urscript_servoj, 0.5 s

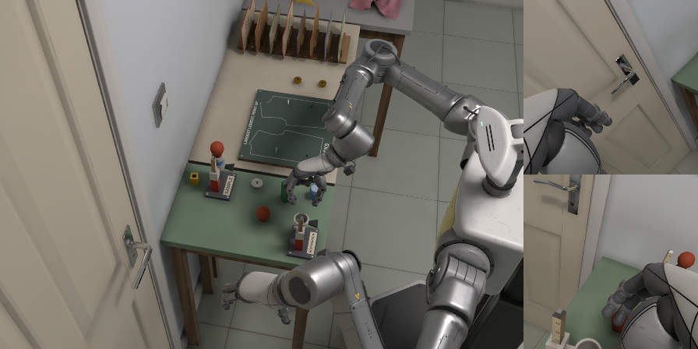R joints 81 44 -61 120 -121 76 -89, 504 53 145, -5 35 -94, 98 19 2, 43, tips 14 21 134, 26 81 135, 7 80 135, -11 43 72. L joints 9 96 38 118 98 -96 34, 454 499 375, 0 0 -100, -100 0 0, 104, tips 9 10 133, 25 -112 135, 6 -113 135, -11 -113 131. Torso joints 615. Base. Camera 234 1039 1566, 23 -57 -79, -92 -38 1
servoj([1.4212, 0.7625, -1.0570, 2.0995, -2.1114, 1.3220, -1.5586]) # right
rq_move(149) # right
set_thumb([0.014, 0.021, 0.134]) # right
set_index([0.026, 0.081, 0.135]) # right
set_middle([0.007, 0.080, 0.135]) # right
set_ring([-0.011, 0.043, 0.072]) # right
servoj([0.1512, 1.6717, 0.6659, 2.0659, 1.7050, -1.6827, 0.5939]) # left
rq_move(0) # left
set_thumb([0.009, 0.010, 0.133]) # left
set_index([0.025, -0.112, 0.135]) # left
set_middle([0.006, -0.113, 0.135]) # left
set_ring([-0.011, -0.113, 0.131]) # left
set_torso([0.615])
set_base([0.000, 0.000, 0.0000])

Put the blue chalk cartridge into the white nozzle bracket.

servoj([1.4052, 0.9268, -1.1592, 2.1680, -2.1131, 1.3942, -1.7153]) # right
rq_move(148) # right
set_thumb([0.013, 0.021, 0.134]) # right
servoj([0.1507, 1.6714, 0.6651, 2.0646, 1.7039, -1.6825, 0.5922]) # left
set_base([0.000, 0.000, 0.0001])
